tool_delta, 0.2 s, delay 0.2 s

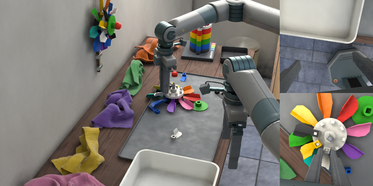R 103 982 1705, 0 100 0, 35 0 -93, 18. L 258 821 1074, 0 100 0, 3 0 100, 128. Camera 1048, 0 51 86, 100 0 0

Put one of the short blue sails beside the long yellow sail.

R494507477500500506500 L500500500500500500500
